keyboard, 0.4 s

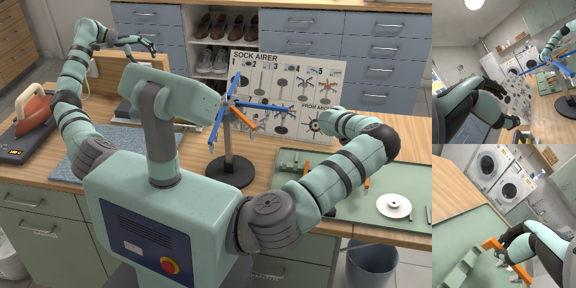R 409 905 960, 12 99 -2, 96 -12 -25, 6, tips 13 30 104, 20 50 105, 4 49 105. L -282 664 1267, 49 84 -23, -87 43 -25, 48, tips 13 -9 104, 18 -70 105, 3 -70 105. Base. Camera 1879, -4 64 77, 100 7 0

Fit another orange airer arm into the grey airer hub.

R> a28 r90 w8 q13 j1 x6 thumb -1 -6 4 index 0 3 1 middle 1 3 2
